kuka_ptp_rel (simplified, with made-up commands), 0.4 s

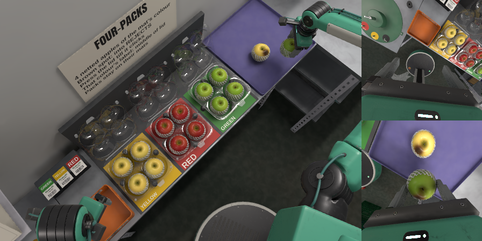R joints 52 117 -80 91 107 -61 -52, 250 -808 133, 7 -5 -100, 39 -92 7, 73. L joints 113 25 -87 88 -69 103 -113, 575 74 406, 0 0 -100, 0 -100 0, 110. Torso joints 676. Base. Camera 380 -12 1193, 13 -29 -95, -92 -40 0

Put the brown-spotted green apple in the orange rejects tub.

R: PTP_REL {A1 -1.80, A2 0.30, A3 5.10, A4 12.94, A5 -4.14, A6 0.70, A7 11.19}
R: GRIP(69.3)
L: PTP_REL {A1 0.02, A2 0.01, A3 0.01, A4 0.07, A5 0.01, A6 -0.01, A7 0.06}
